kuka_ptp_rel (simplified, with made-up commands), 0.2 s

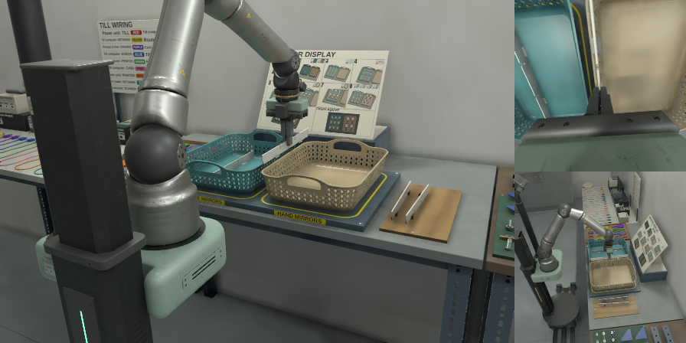R joints -18 31 -28 101 18 53 -18, 557 -32 125, 0 0 -100, 0 -100 0, 2. Torso joints 518. Base. Camera -583 -575 479, 82 47 -33, 48 -88 -4

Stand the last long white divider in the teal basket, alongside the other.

PTP_REL {A1 -4.28, A2 0.31, A3 0.98, A4 -0.01, A5 -0.29, A6 -0.53, A7 5.30}
GRIP(0.0)
